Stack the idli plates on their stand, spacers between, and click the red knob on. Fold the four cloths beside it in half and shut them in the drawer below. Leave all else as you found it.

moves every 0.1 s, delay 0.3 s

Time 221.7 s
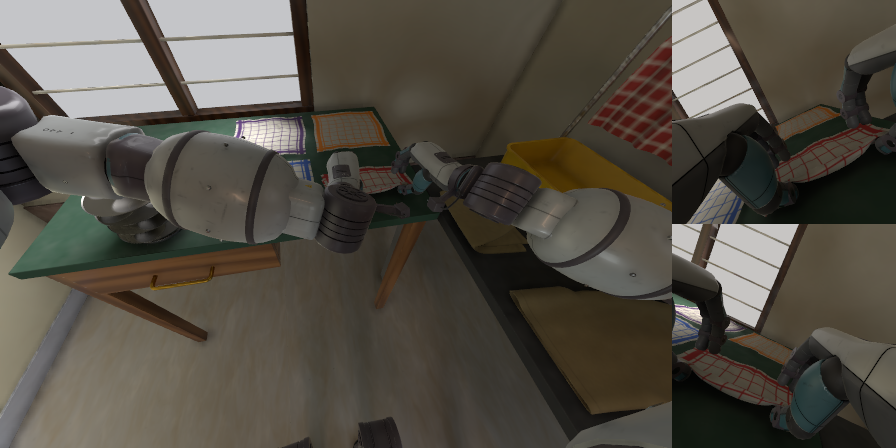C552 R543597366473585545483450585032t521532653i530584654m506584654e660580258 L506597358507585551517550415033t521469653i530415655m506416654e395536307 E488552

R502489490494500499500 L502489491494500499500
R501486495493500499500 L501486496493500499500
R500484501493500498500 L499484500493500499500
R500485505493500498500 L497484503493500499500
R501486507493500497500 L496486507493500500500e495486496
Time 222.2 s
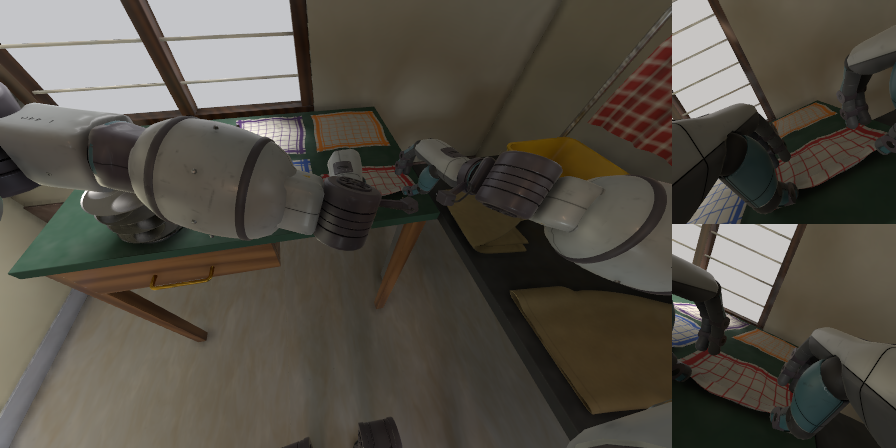C552 R544592361474589538482457589033t521531653i530584654m506584654e662572259 L507593353509589545518543411032t521468653i530416655m506415654e395533307 E488552

R502488509494500496500 L495488509493499501500e496484497
R502488512494501496500 L495488510493499501500
R502489513494501496500 L494488511493499501500
R501488514494501496500 L492488512493499502500
R502489513494501496500 L492489511493499502500
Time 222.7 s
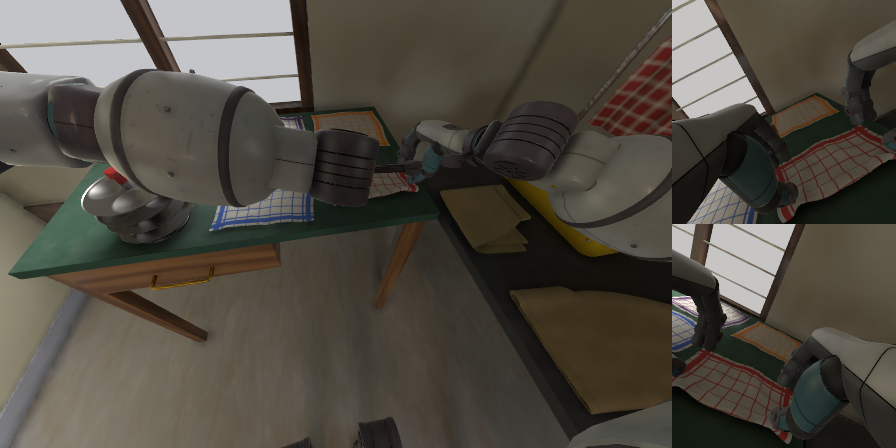C552 R545585364479594527481469593033t521531653i530584654m506584654e660570268 L505586355509594533519531407032t521468653i530416655m506415654e392526305 E488552

R502490511495500496500 L494490509494500501500
R501493508496500497500 L495492507495500501500
R501494506498501498500 L497494505497500501500e500492499
R501497504499500498500 L499497503
L500499501499500500500
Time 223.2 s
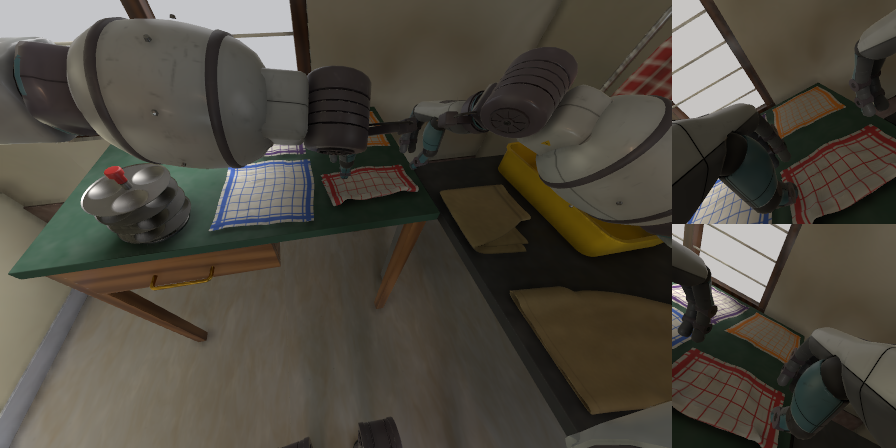C552 R546580370486598517481481596033t521531653i530584654m506584654e653573279 L501580360506598521519519404032t521468653i530416655m506415654e390521304 E488552

R500500500
hold
hold
Re502495500
Re505485500
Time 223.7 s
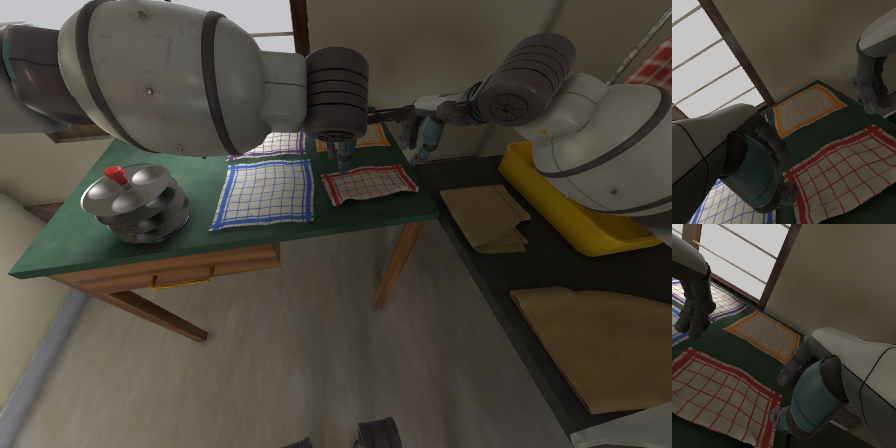C552 R546579371488598515480483597033t521531653i530584654m506584654e651573283 L501579361505598518519517403032t521468653i530416655m506415654e390519303 E488552

Re508478499
Re509476498
Re508477498 L500500500
R500500500e508477498
Re506479499
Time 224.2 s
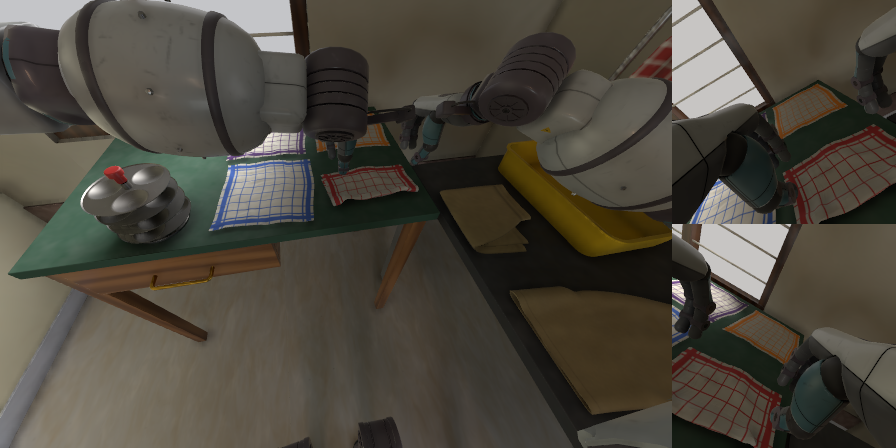C552 R546579371488598515480483597033t521531653i530584654m506584654e653568283 L501579361505598518519517403032t521468653i530416655m506415654e390519303 E488552

Re505481499
Re504482499
Re503483499
Re503483499
R500500500e503484499
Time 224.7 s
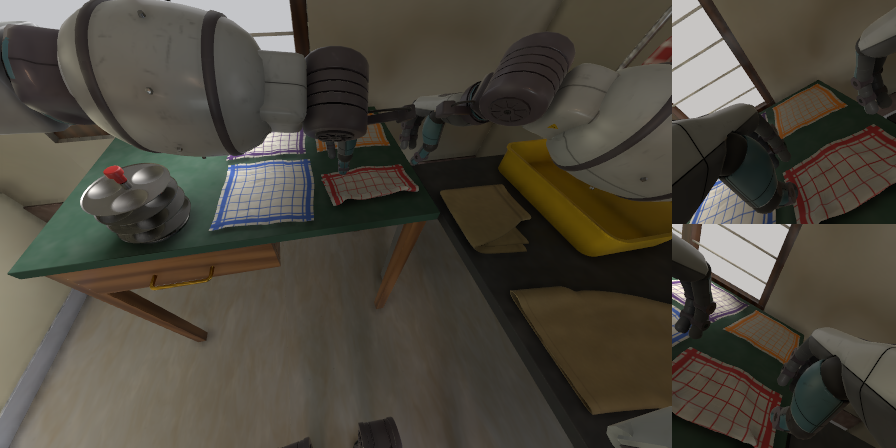C552 R546578371488598515481483597033t521531653i530584654m506584654e657556282 L501579361505598518519517403032t521468653i530416655m506415654e390519303 E488552

Re503485499
Re501487500
Re502488499
Re502487499
Re502487499
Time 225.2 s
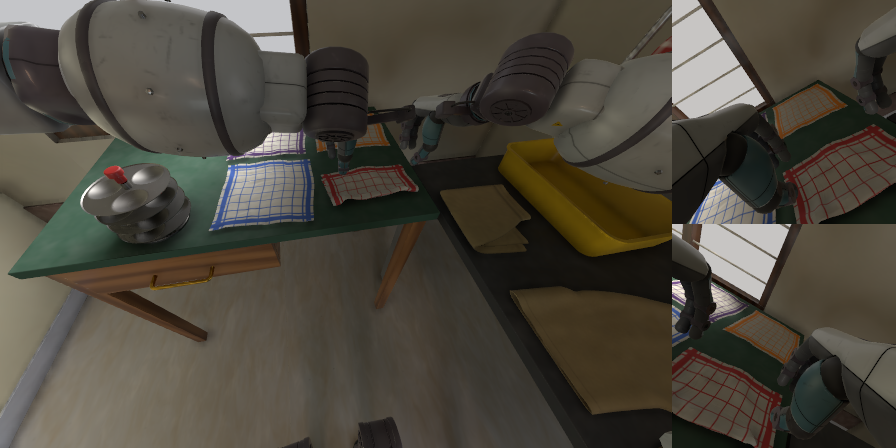C552 R546579371488598515481483597033t521531653i530584654m506584654e658548282 L501579361505598518519517403032t521468653i530416655m506415654e390519303 E488552

Re502488499
Re500488500
Re500488500
Re500489500
R500500500e499490501
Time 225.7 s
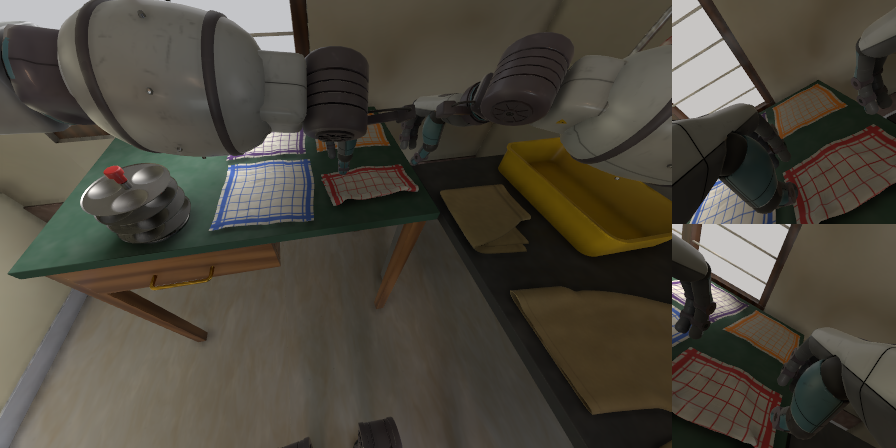C552 R546579371488598515481483597033t521531653i530584654m506584654e659541281 L501579361505598518519517403032t521468653i530416655m506415654e390519303 E488552

Re500489500
Re501489499
Re501489499
hold
hold
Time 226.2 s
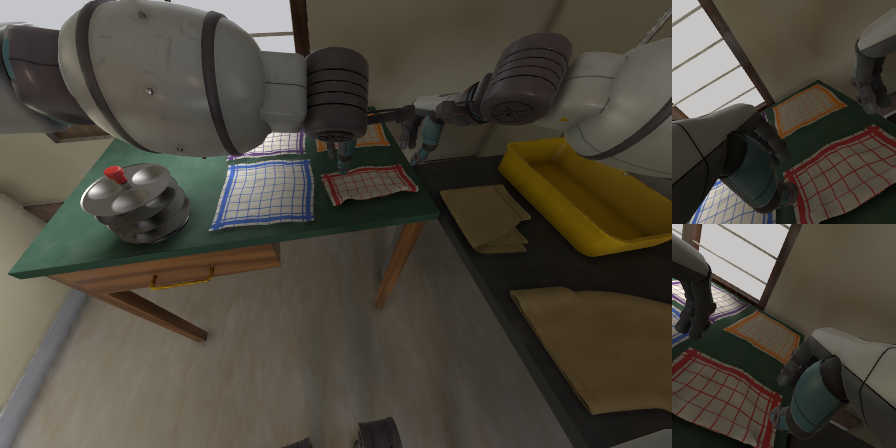C552 R546579371488598515481482597033t521531653i530584654m506584654e660535281 L501579361505598518519517403032t521468653i530416655m506415654e390519303 E488552

hold
R500500505t500498500i500502500m500502500 L499500505t500501500i500499500m500499500
R499501510499501499500t500495500i500506500m500505500e496496508 L498501511t500505500i500496500m500496500
R497502518498501499500t500492500i500509500m500509500e492495514 L496502518499500500500t500508500i500492500m500492500
R495502524498500499500t501491500i500509500m500510500 L494503524498500501500t500510500i500490500m500490500
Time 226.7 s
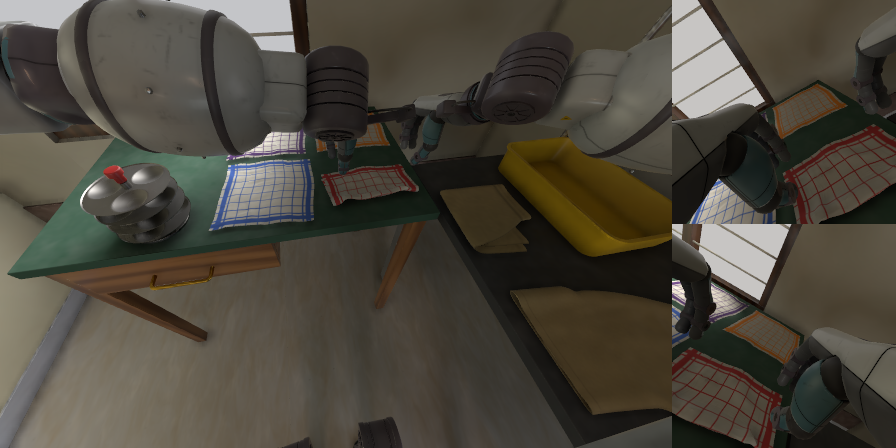C552 R546578371488598515481482597033t521531653i530584654m506584654e660532281 L501579361505598518519517403032t521468653i530416655m506415654e390519303 E488552

R495504528498500499500i500506500 L494503529498500501500e501499501
R496504531498501498500 L494503531498501500500e504500502
R496503531498501498500 L494501532498501500500
R495503531498501498500 L493502532498500500500
R495503531 L493502532498500500500
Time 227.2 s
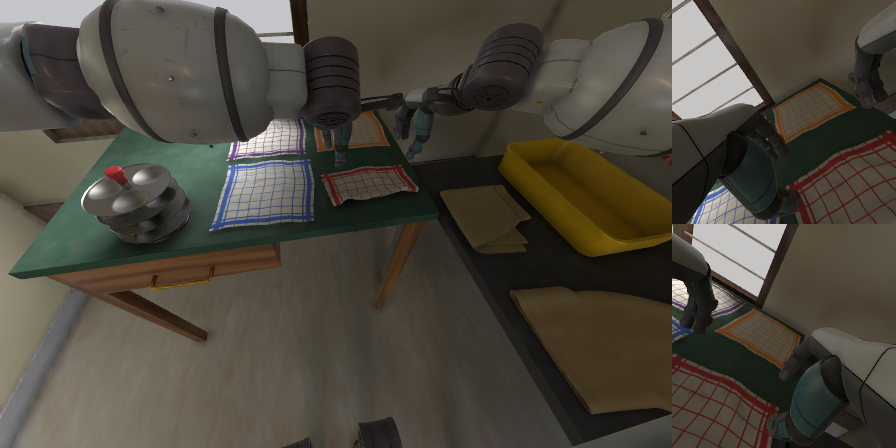C552 R545580382490599512481486597054t522521653i530595654m505596654e655531289 L498581373504599515519514403054t521479653i530405655m506404654e391520304 E488552

R496503531499501499500e484496520 L493502532498501500500e506502503
R496503531498501499500 L493502532498501500500e508498504
R496502531498501498500 L494503531498500501500
R496503531499501498500 L494503531499500501500
R495504531499501499500 L494503531499501500500
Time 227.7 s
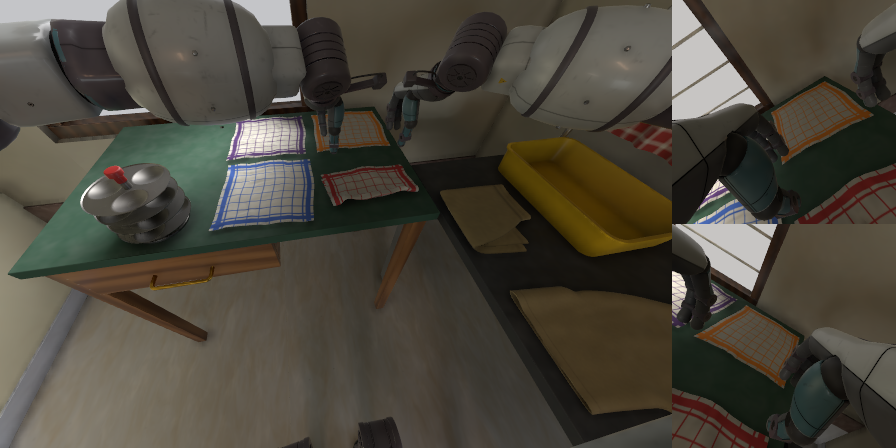C552 R543582399493599508483491598055t522521653i530596654m505597654e646530300 L494582390504599510517509402055t521480653i530404655m506404654e394522306 E488552

R495503532498501499500 L493502532498501500500e511504506
R496503531498501498500 L492503532498500500500e514501507
R496502531499501498500 L494502531499500500500
R496503531499501499500 L494503531499500501500
R495505531498501498500 L494504531498501501500
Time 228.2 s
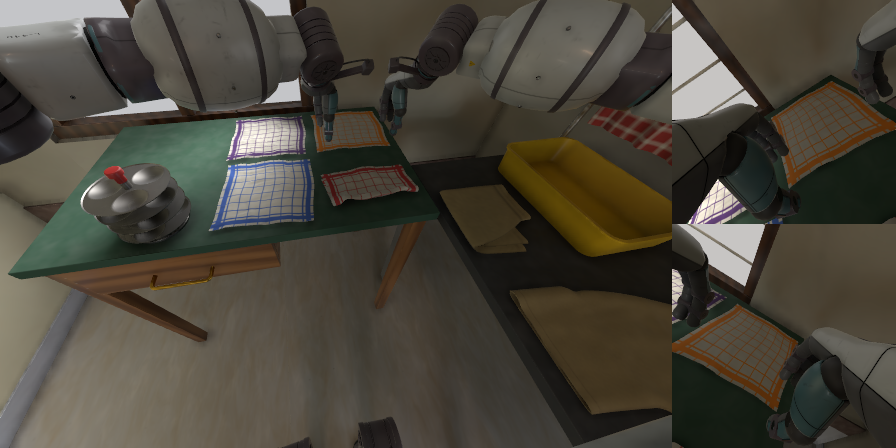C552 R540583416495600503484496599055t522521653i530596654m505597654e635530311 L491583407503600505516505401055t521480653i530404655m506404654e400523309 E488552

R495506531498501498500e475498518 L494506531497501501500e520505508
R495509530e477499516 L494508531e520505507
R495511528 L494510530e519508507
R496514526 L494514527e517511506
R496516525 L495516526e518512506
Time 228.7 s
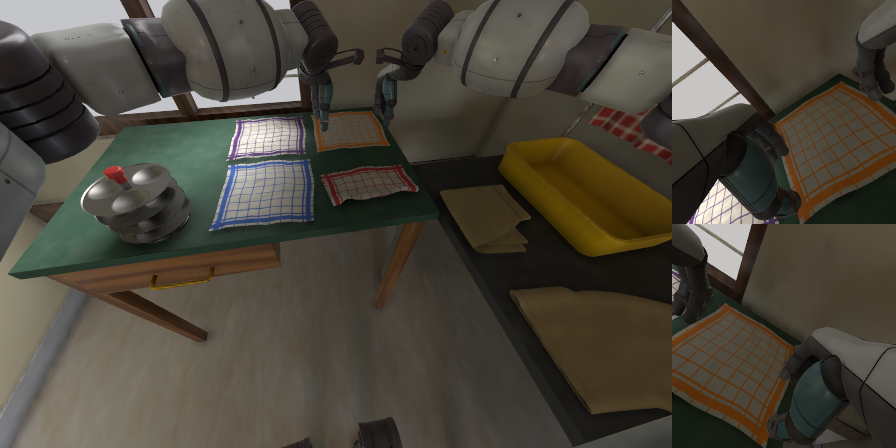C552 R538586433498600499485501599055t522521653i530596654m505597654e622529321 L487586423501600500515499401055t521480653i530404655m506404654e410525313 E488552

R496516523 L495515523
R496514518 L497514519
R497509513 L497510513
R497506508 L499506508
R500503504 L499503504
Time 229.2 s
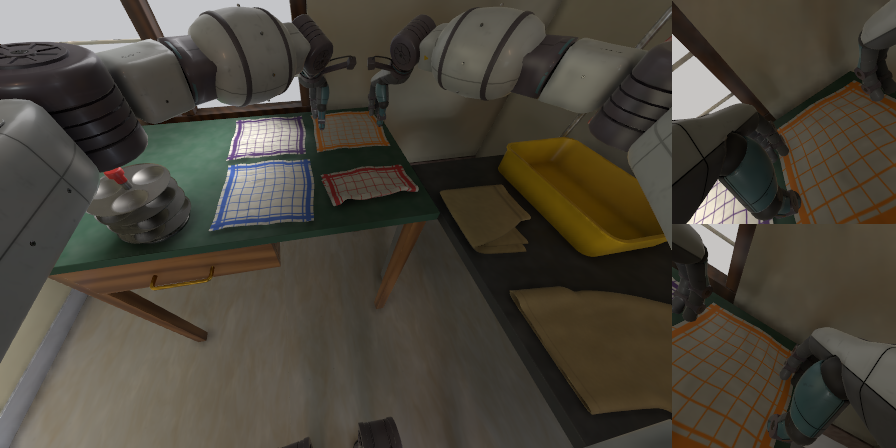C552 R536594446499600499485501599055t522521653i530596654m505597654e611533328 L484593437501600499515499401055t521480653i530404655m506404654e420531317 E488552

hold
R500500500
hold
hold
R500501500 L500501500
